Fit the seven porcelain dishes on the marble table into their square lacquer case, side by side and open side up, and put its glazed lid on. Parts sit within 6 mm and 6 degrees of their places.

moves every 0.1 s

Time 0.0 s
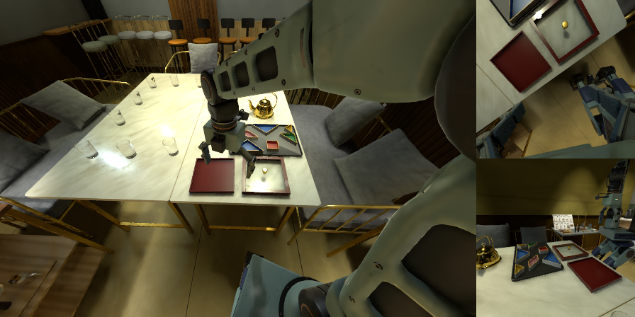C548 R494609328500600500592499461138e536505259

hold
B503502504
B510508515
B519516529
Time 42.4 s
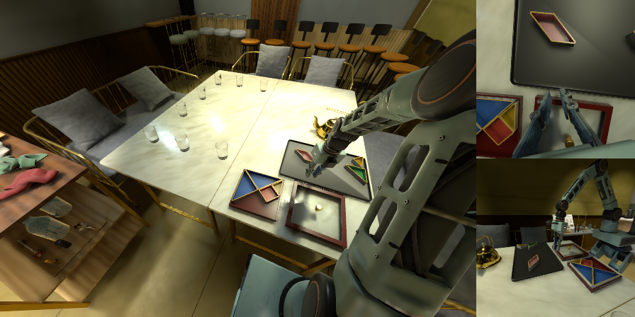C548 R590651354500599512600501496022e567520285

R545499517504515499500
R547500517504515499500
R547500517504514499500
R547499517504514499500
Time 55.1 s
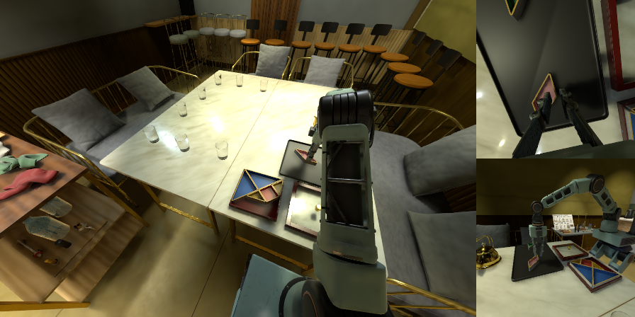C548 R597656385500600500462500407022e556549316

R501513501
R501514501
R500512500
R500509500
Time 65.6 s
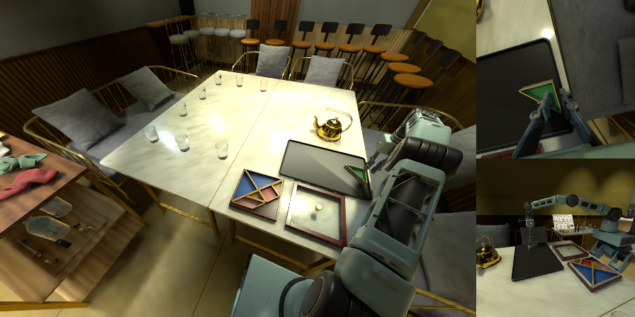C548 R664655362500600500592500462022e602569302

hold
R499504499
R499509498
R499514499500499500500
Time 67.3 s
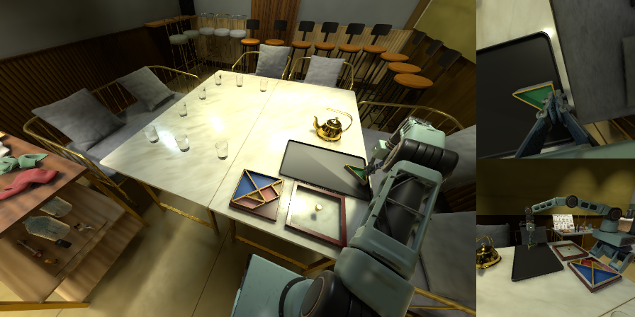C548 R663663362500600500593500462002e602571302

R500499500
R500493500
R500485500
R498476499
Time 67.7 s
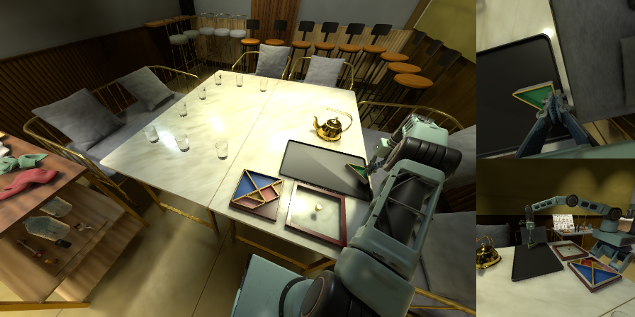C548 R663660362500600500593500462002e602569302

R494471498500501500500
R480475492500503500500
R466481486500505500500
R456488482500508500500
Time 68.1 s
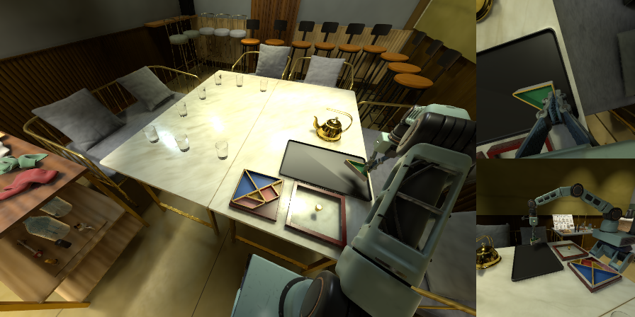C548 R653649358501600501590500457002e595552299

R452495481499512501500
R452500480499516501500
R452501480499518501500
R452500480499520501500
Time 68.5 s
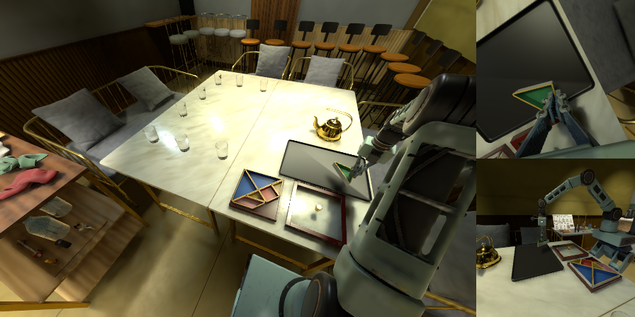C548 R632648350501600501577499436002e581534295

R454500481499521501500
R454500481499523502500
R453500481500524502500
R454500482500525501500
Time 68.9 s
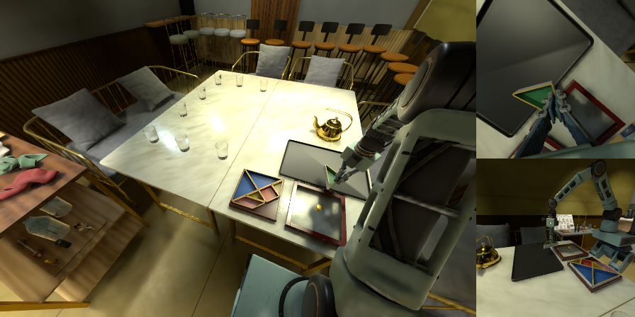C548 R611648342501600501550501414002e568523290

R455500482499524501500
R454500482499525501500
R455500482499524501500
R454500482500524501500
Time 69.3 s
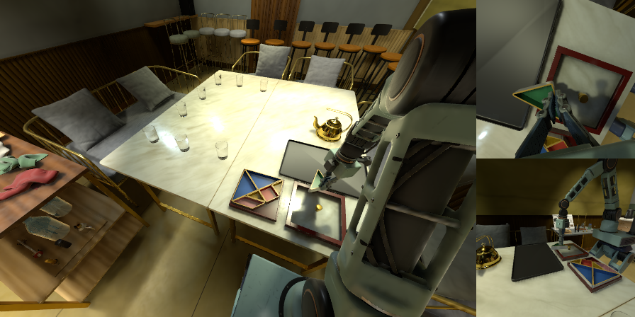C548 R591648334501600500515500401002e555516285

R454500482500523501500
R453500481499521501500
R453500481499520501500
R452500481500518501500
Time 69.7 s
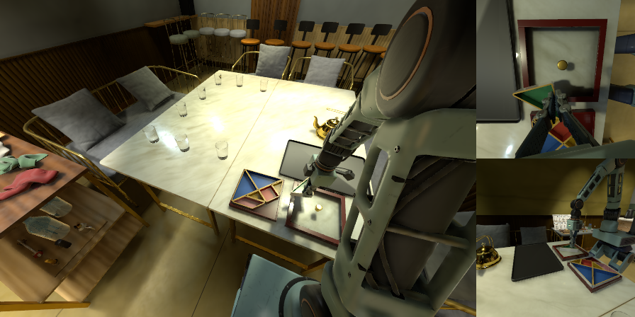C548 R570648326500600500483500401002e544511277

R453499481500515501500
R452500481499512501500
R451500481499509500500
R452501481500505500500
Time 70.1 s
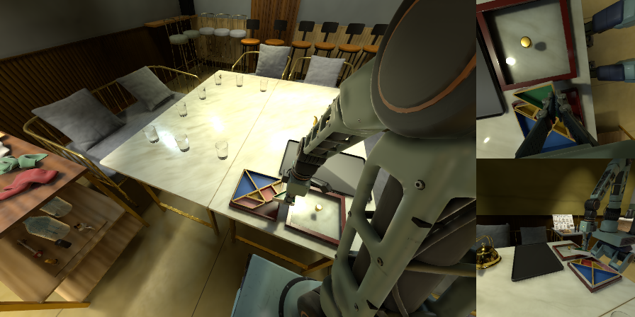C548 R549648318501600500468500405002e536508268

R457502483500502501500
R465504486
R473506489
R483508493
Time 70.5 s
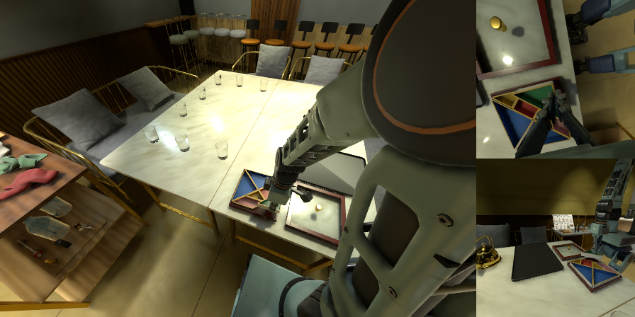C548 R535651312500600500467500406002e532507264

R491507496e492503504
R497504499
hold
hold
hold
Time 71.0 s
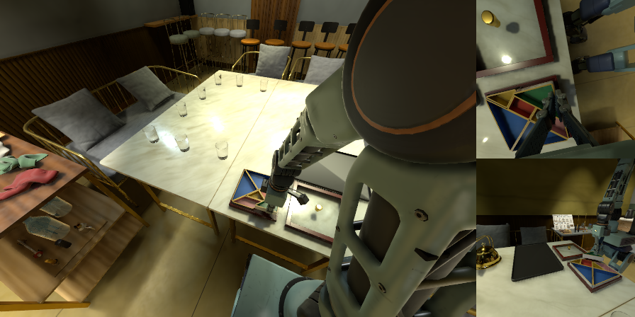C548 R534652312500600500467500406002e530507265

hold
R500502499500500499500
R499505499500501498500
R499507499
R500508500
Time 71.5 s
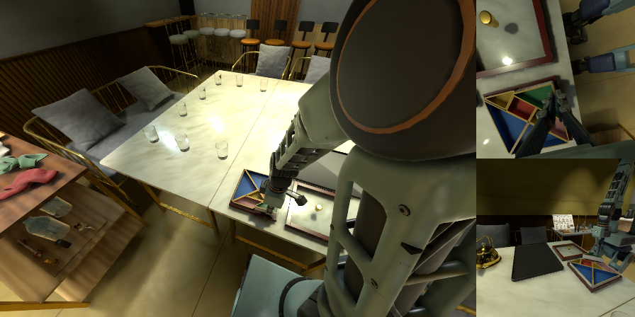C548 R534654311502600500466500406002e528508267

R500508500
R500508500
R500509500
R500509500
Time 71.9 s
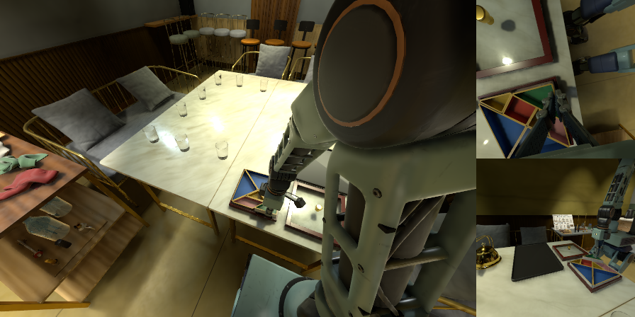C548 R534657311502600500466500406002e527510271

R501509500
R501508499
R500506499
R500504500
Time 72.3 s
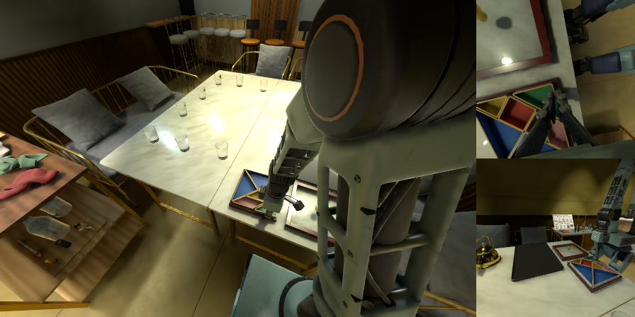C548 R534662311502600500466500406002e527511275

R500502500
hold
hold
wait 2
R500501500500500500538
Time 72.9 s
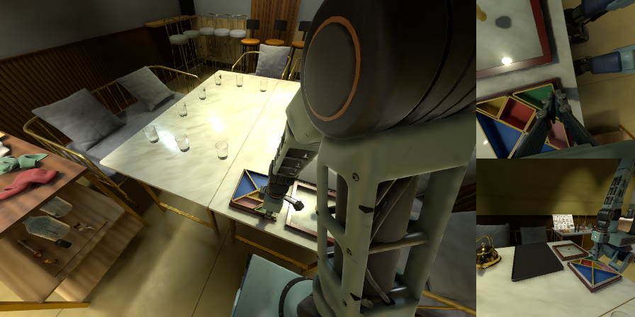C548 R534662311502600500466500406002e527512275

hold
hold
hold
hold
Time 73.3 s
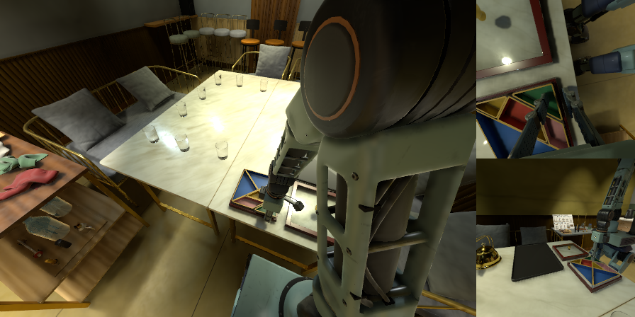C548 R534662311502600500466500406042e527512275

hold
R500496500
R500490500
R502482500
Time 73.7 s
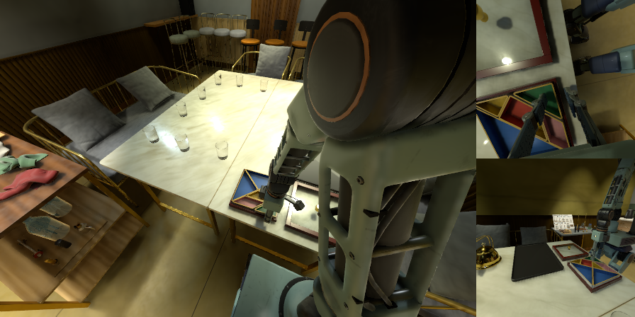C548 R534660311502600500466500406044e527511273

R506475500
R516473502
R531478504
R543485506
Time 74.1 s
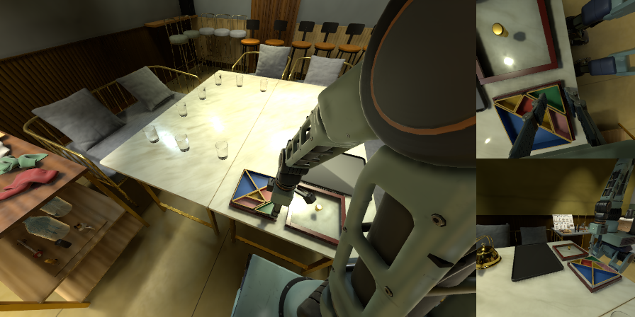C548 R541649312501600500466501406044e533506263

R549492506
R553497507500500500500
R553500507
R553501507500500500500
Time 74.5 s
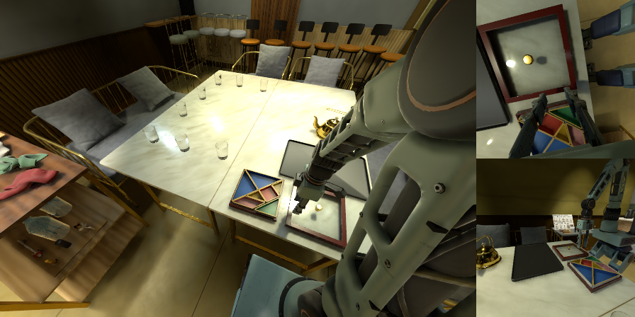C548 R563647314500600500466500406044e540507267

R549501506
R542502505
R535502505
R526503504
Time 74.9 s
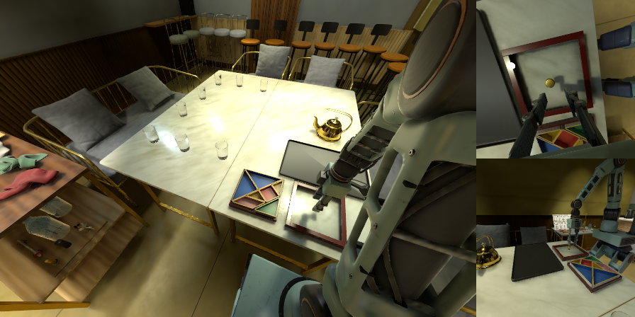C548 R582648316499600500466499406044e546510274

R516505502
R508504501
R503502500
hold
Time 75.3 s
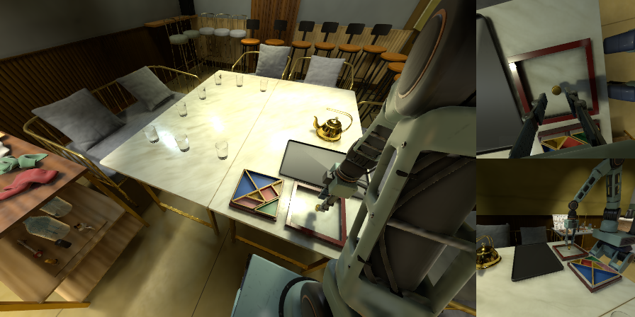C548 R587649317500600500466500406044e548511277

hold
hold
hold
R500505499
R500511497
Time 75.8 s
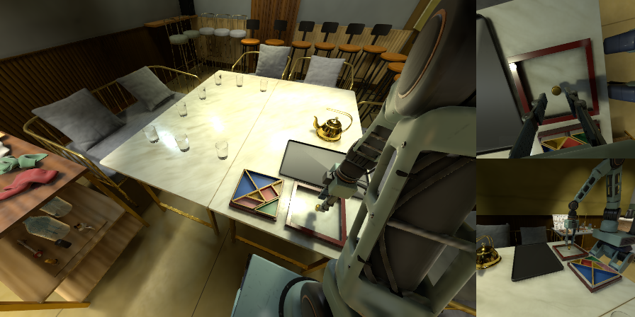C548 R587650317500600500466500406044e548511277

R500516498
R500518499
R500516499
R500511500
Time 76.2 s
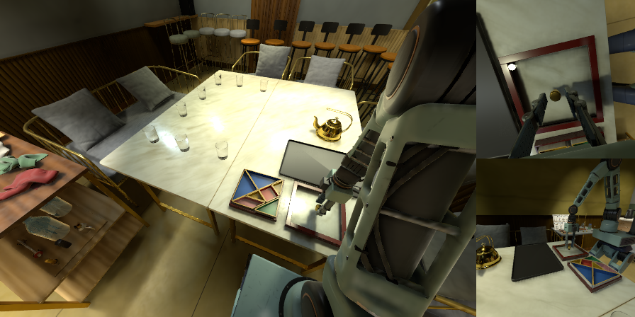C548 R586657316500600499466500406044e550514282

hold
R500501500
hold
hold
R500500500500500500460
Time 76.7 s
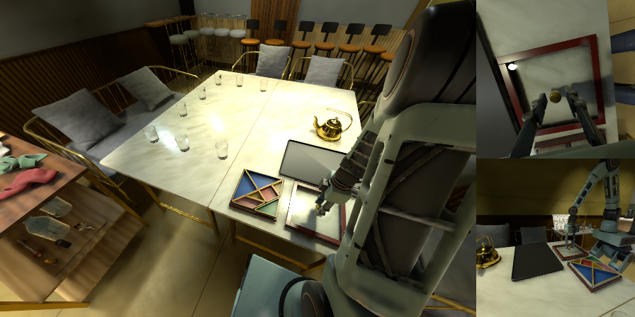C548 R587659316500600500466500406044e551515283

R500500500500500500460
R500500500500500500460
R500500500500500500463
hold
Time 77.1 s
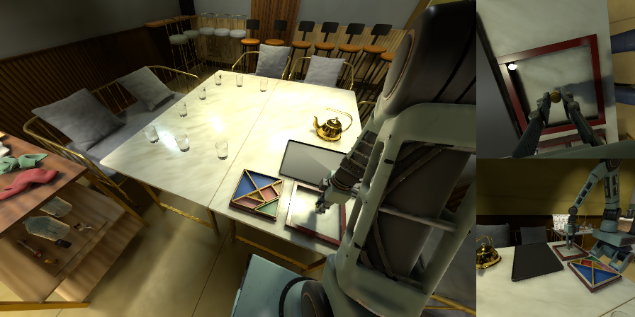C548 R587659316500600500466500406025e551515283

hold
R500499500
R500493500
R500485500
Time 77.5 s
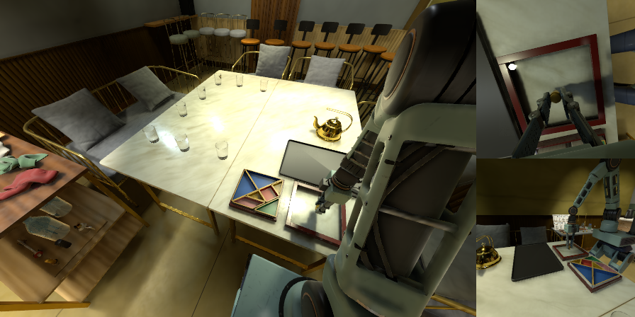C548 R587658316500600500466500406024e550514282

R499475500
R496470502
R481475507500499500500
R464484514
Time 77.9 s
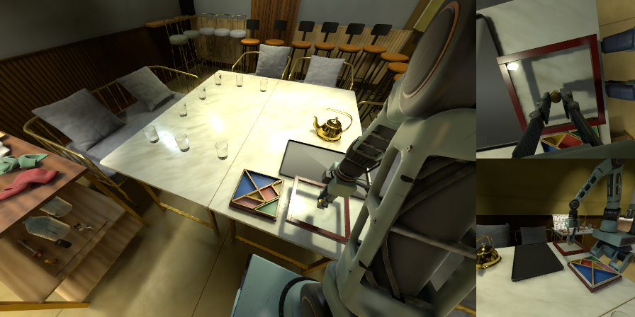C548 R583647317500600500466500406024e546510274

R453492518500499500500
R449497519500498501500
R448499519
R449499519500498501500
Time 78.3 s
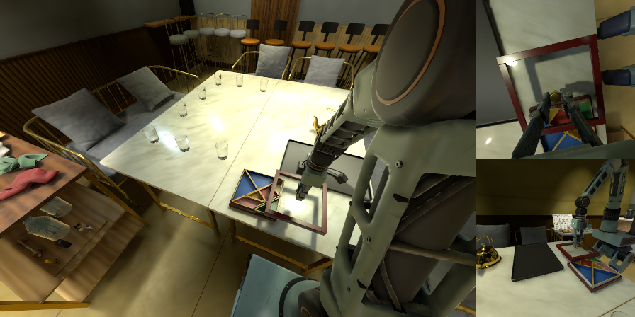C548 R562645326500600499468500405024e538509272

R449499519
R450499519500498500500
R452500518
R456500516
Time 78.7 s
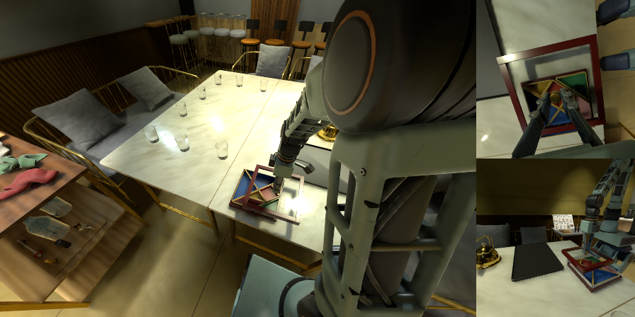C548 R540645334501600499471499404024e529511275

R462501514
R470503511
R481505507
R489504504
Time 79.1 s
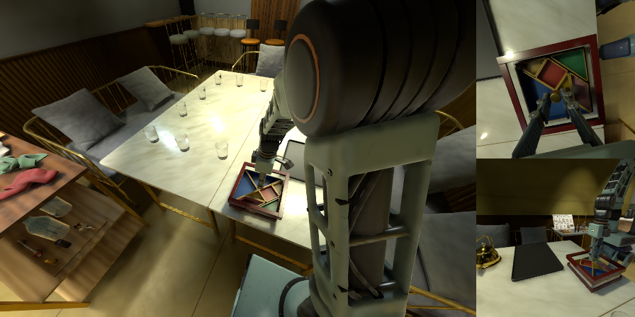C548 R527647339501600499471499404024e524514278

R495502502
hold
hold
hold
hold
